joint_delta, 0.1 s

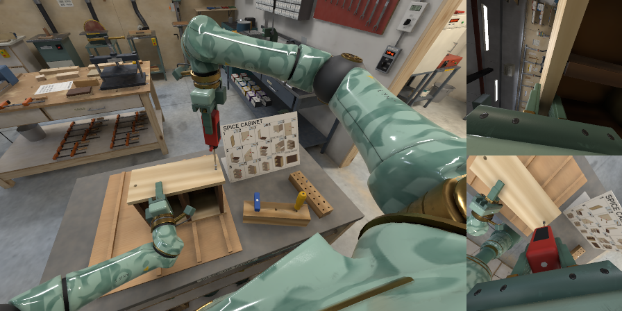R joints 92 36 -81 87 135 -125 48, 492 -203 1321, -1 -1 -100, 73 -69 0, 42. L joints 50 12 -105 79 -21 -88 53, 519 -1 1115, 99 -17 0, 0 1 -100, 16. Torso joints 587. Base. Head -30 45. Camera 86 -40 1628, 61 -35 -71, -50 -87 0

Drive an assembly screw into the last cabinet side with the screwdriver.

R491502499503490508504460 L501502502506502499497485 B500500500 E501500
